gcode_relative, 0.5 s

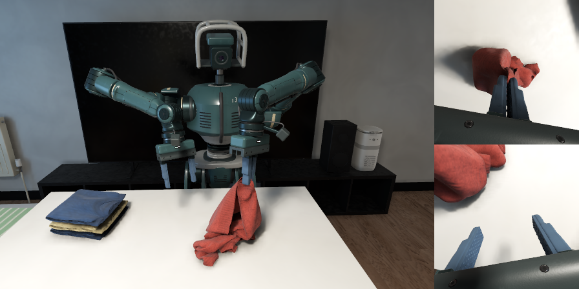R 454 -141 996, 24 12 -96, 42 -91 -1, 73. L 561 51 1049, 15 -6 -99, 69 -71 15, 4. Base. Camera 1196 -48 1373, -94 3 -33, 3 100 -1

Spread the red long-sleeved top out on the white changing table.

T1 G91 G1 X-0.1 Y-1.9 Z18.2 A4.3 B-10.8 C5.4 S76.0
T2 G91 G1 X-4.0 Y-4.4 Z58.6 A-3.0 B-7.5 C0.6 S0.0
